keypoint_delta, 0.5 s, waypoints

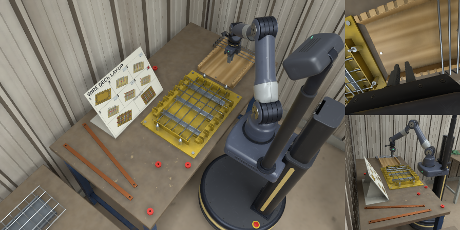R 345 1269 1309, -1 100 -1, 60 1 80, 16. Base. Camera 2220, 0 81 58, 100 0 0

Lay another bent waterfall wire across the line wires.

R574513613500501502500500502 B500500500
